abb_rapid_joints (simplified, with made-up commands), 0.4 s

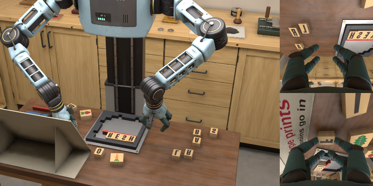R joints 43 43 -80 93 -108 59 28, 391 -122 33, -10 32 -94, -96 -29 0, 35, tips 19 -25 131, 19 26 131, -19 11 127, -19 -12 127. L joints 81 46 -109 92 -84 81 -51, 396 234 133, -36 4 -93, -10 -99 0, 36, tips 19 26 131, 19 -26 131, -19 -26 131, -19 26 131. Torso joints 909. Base. Camera 1584 391 991, -84 -16 -51, -19 98 0
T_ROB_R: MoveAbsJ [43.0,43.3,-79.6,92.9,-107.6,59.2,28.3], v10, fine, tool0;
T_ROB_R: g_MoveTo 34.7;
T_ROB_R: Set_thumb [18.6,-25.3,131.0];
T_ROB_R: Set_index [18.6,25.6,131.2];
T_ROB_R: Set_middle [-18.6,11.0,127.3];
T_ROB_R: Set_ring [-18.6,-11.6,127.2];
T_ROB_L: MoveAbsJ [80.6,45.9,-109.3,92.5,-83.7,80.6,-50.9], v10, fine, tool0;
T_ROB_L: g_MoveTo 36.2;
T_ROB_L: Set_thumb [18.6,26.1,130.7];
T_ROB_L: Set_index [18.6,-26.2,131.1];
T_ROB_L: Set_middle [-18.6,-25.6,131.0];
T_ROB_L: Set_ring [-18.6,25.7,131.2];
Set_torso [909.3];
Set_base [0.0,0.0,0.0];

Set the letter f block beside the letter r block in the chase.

T_ROB_R: MoveAbsJ [45.8,45.8,-79.1,98.6,-106.1,62.9,29.9], v60, fine, tool0;
T_ROB_R: g_MoveTo 20.4;
T_ROB_R: Set_thumb [18.6,-22.4,130.0];
T_ROB_R: Set_index [18.6,19.9,130.3];
T_ROB_R: Set_middle [-18.6,19.6,129.6];
T_ROB_R: Set_ring [-18.6,-20.2,129.4];
T_ROB_L: g_MoveTo 36.1;
T_ROB_L: Set_thumb [18.6,26.5,130.6];
T_ROB_L: Set_index [18.6,-26.3,131.0];
T_ROB_L: Set_middle [-18.6,-25.4,130.4];
T_ROB_L: Set_ring [-18.6,25.9,131.2];
Set_base [-0.1,0.0,0.0];
